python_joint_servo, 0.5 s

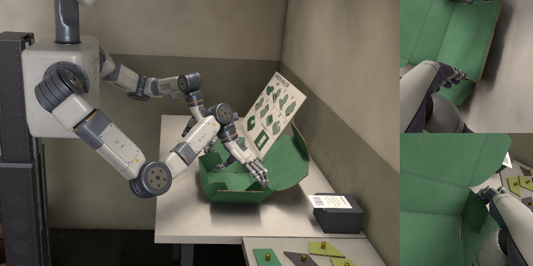R joints 43 6 -43 89 2 -106 66, 596 -61 75, -8 4 -100, 87 -49 -9, 96, tips 15 -37 106, 21 130 107, 4 130 108, -12 131 105, -31 125 84. L joints 41 47 -45 119 61 -86 11, 460 178 103, -18 16 -97, -71 66 24, 96, tips 15 12 123, 21 -106 124, 4 -106 125, -13 -106 121, -27 -101 104. Torso joints 694. Base. Camera 348 -1442 745, 7 93 -35, 100 -6 5
right.servo_j([0.743, 0.099, -0.750, 1.557, 0.038, -1.849, 1.158])
right.gripper.move(0.096)
right.move_thumb(0.015, -0.037, 0.106)
right.move_index(0.021, 0.130, 0.107)
right.move_middle(0.004, 0.130, 0.108)
right.move_ring(-0.012, 0.131, 0.105)
right.move_little(-0.031, 0.125, 0.084)
left.servo_j([0.723, 0.826, -0.779, 2.077, 1.056, -1.503, 0.195])
left.gripper.move(0.096)
left.move_thumb(0.015, 0.012, 0.123)
left.move_index(0.021, -0.106, 0.124)
left.move_middle(0.004, -0.106, 0.125)
left.move_ring(-0.013, -0.106, 0.121)
left.move_little(-0.027, -0.101, 0.104)
torso.move(0.694)
base.move(0.000, 0.000, 0.000)

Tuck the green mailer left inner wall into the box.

right.servo_j([0.727, 0.102, -0.752, 1.577, 0.034, -1.854, 1.164])
right.move_thumb(0.015, -0.036, 0.106)
right.move_index(0.021, 0.129, 0.108)
right.move_little(-0.031, 0.125, 0.083)
left.servo_j([0.723, 0.817, -0.785, 2.055, 1.048, -1.493, 0.181])
left.move_thumb(0.015, 0.011, 0.123)
left.move_index(0.021, -0.106, 0.125)
left.move_middle(0.004, -0.107, 0.125)
left.move_ring(-0.013, -0.107, 0.121)
left.move_little(-0.028, -0.104, 0.102)
base.move(0.000, 0.000, 0.001)
